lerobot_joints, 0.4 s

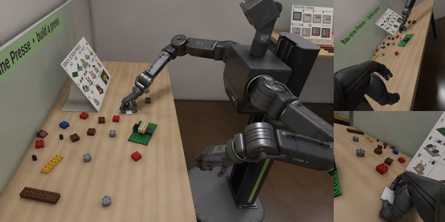R joints 85 42 -115 88 62 -21 63, 592 -137 -1, -4 34 -94, 98 19 3, 17, tips 15 18 91, 15 57 91, 5 37 60, -8 34 53, -18 33 48. L joints 101 118 -87 122 111 -72 -32, 310 439 202, 0 0 -100, -82 57 0, 40, tips 12 -13 104, 20 -65 105, 6 -65 105, -9 -34 56, -18 -33 50. Torso joints 612. Base. Camera 520 915 737, -10 -82 -56, -99 7 8
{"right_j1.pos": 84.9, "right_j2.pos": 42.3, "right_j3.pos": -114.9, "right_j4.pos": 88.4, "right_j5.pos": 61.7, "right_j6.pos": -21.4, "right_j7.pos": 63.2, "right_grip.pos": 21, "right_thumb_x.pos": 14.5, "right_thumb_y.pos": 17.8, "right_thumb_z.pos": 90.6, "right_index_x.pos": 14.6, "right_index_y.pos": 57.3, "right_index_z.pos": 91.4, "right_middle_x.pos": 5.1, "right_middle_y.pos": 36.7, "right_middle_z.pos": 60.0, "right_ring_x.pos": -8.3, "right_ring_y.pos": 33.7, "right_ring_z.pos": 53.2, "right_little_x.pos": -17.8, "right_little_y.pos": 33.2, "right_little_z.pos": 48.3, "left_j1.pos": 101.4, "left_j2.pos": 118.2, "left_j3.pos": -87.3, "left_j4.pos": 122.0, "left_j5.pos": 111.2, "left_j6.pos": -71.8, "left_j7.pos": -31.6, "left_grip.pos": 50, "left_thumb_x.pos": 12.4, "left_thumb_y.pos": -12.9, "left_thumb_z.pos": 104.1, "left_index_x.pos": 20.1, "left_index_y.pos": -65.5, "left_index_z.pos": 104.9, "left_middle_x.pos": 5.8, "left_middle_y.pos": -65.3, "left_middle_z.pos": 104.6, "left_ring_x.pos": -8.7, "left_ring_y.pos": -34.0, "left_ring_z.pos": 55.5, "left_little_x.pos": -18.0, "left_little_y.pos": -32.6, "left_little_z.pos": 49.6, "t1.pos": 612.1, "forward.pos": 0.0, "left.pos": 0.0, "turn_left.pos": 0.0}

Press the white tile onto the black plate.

{"right_j1.pos": 88.1, "right_j2.pos": 42.2, "right_j3.pos": -116.7, "right_j4.pos": 89.5, "right_j5.pos": 67.1, "right_j6.pos": -21.2, "right_j7.pos": 58.7, "right_grip.pos": 2, "right_thumb_x.pos": 14.3, "right_thumb_y.pos": 25.0, "right_thumb_z.pos": 88.2, "right_index_x.pos": 16.1, "right_index_y.pos": 48.9, "right_index_z.pos": 88.6, "right_middle_x.pos": 5.0, "right_middle_y.pos": 36.7, "right_middle_z.pos": 56.7, "right_ring_x.pos": -8.2, "right_ring_y.pos": 33.7, "right_ring_z.pos": 50.6, "right_little_x.pos": -17.6, "right_little_y.pos": 33.2, "right_little_z.pos": 46.0, "left_j1.pos": 101.3, "left_j2.pos": 118.4, "left_j3.pos": -87.8, "left_j4.pos": 122.1, "left_j5.pos": 111.0, "left_j6.pos": -71.4, "left_j7.pos": -31.8, "left_grip.pos": 49, "left_thumb_x.pos": 12.4, "left_thumb_y.pos": -12.8, "left_thumb_z.pos": 104.1, "left_index_x.pos": 20.0, "left_index_y.pos": -65.6, "left_index_z.pos": 104.9, "left_middle_x.pos": 5.8, "left_middle_y.pos": -65.4, "left_middle_z.pos": 104.6, "left_ring_x.pos": -8.7, "left_ring_y.pos": -34.0, "left_ring_z.pos": 55.6, "left_little_x.pos": -17.5, "left_little_y.pos": -32.5, "left_little_z.pos": 49.0, "t1.pos": 615.0, "forward.pos": -0.1, "left.pos": 0.2, "turn_left.pos": 0.0}
